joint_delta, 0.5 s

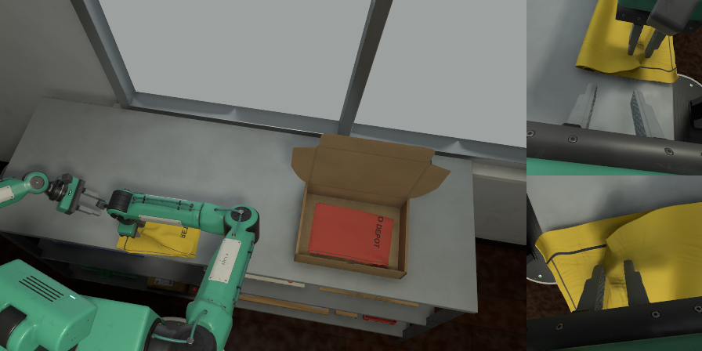R joints 67 8 -93 95 68 -86 -2, 461 88 17, -2 1 -100, 100 1 -2, 24. L joints 63 66 -88 108 122 -44 -73, 502 218 77, 2 -77 -64, -100 -2 0, 42. Torso joints 711. Base. Camera 9 -415 1457, 45 7 -89, 16 -99 0

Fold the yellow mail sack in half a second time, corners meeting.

R501499505475505508475479 L500500500499500500500500
